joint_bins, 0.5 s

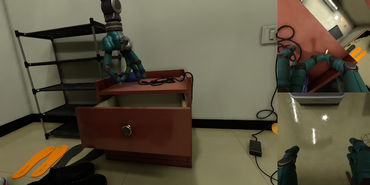R joints -11 75 3 89 -51 30 -31, 650 56 411, 0 0 -100, 0 100 0, 202, tips 0 -119 232, 37 116 235, 0 116 235, -37 116 235. L joints 95 72 13 68 -28 21 -24, 61 885 222, 1 3 -100, -71 -70 -3, 0, tips 0 16 228, 37 -125 232, 0 -8 230, -37 -124 232. Torso joints 110. Camera 358 139 313, -26 94 -22, 97 25 -8

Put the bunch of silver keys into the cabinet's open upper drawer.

128 128 128 128 128 128 128 255 128 128 128 128 128 128 128 128 128 128 128 128 128 115 125 147 129 122 132 0 128 128 128 128 128 128 128 128 128 128 128 128 128
